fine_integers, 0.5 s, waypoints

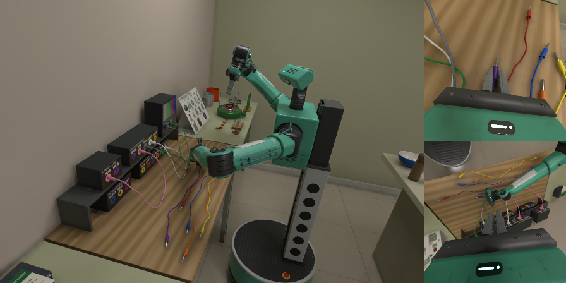R 410 92 452, 15 34 -93, 0 94 35, 5. L 521 113 16, 8 -70 -71, -99 -11 0, 12. Base. Camera 170 1435 785, 20 -89 -42, -96 -26 8
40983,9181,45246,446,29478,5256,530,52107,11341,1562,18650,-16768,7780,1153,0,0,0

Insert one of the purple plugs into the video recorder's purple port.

40933,9181,45263,444,29475,5254,765,54338,19956,12476,22451,-13050,9328,0,4,-5,-2
